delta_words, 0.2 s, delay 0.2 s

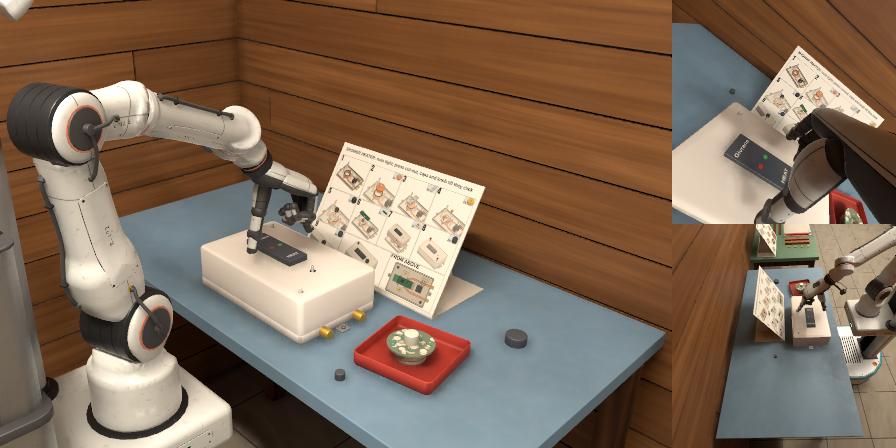R -106 636 1363, 0 100 -1, 72 1 70, 95, tips 22 -14 176, 22 145 177, 8 60 109, -14 56 91, -30 56 84. Base. Camera 787, 1 41 91, 100 -2 0

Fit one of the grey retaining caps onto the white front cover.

R up 1 away 3 close 8t500509501i499495500m501501497r500501503l500500501 B500500500
